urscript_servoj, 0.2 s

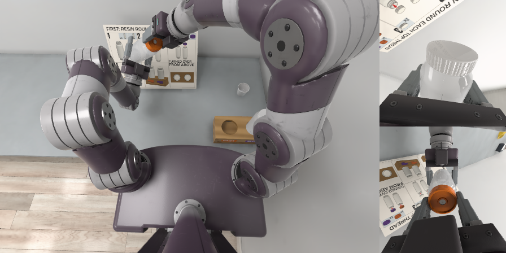R joints -29 17 -1 106 58 29 152, 462 133 375, 33 65 -69, -31 76 57, 55. L joints 14 21 71 82 -27 -112 -43, 525 209 299, 86 -22 47, -15 75 64, 70. Torso joints 787. Base. Head 2 68. Camera -1 3 778, 37 1 -93, 3 -100 0
servoj([-0.4989, 0.2953, -0.0149, 1.8567, 1.0115, 0.5012, 2.6560]) # right
rq_move(106) # right
servoj([0.2447, 0.3607, 1.2316, 1.4286, -0.4689, -1.9499, -0.7444]) # left
rq_move(64) # left
set_torso([0.787])
set_base([0.000, 0.000, 0.0000])
set_head([0.0347, 1.1854])

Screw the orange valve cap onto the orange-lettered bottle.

servoj([-0.5022, 0.2943, -0.0152, 1.8575, 1.0079, 0.4996, 2.6619]) # right
rq_move(44) # right
servoj([0.2348, 0.3603, 1.2328, 1.4320, -0.4471, -1.9541, -0.7384]) # left
rq_move(89) # left
set_base([0.000, 0.000, -0.0001])
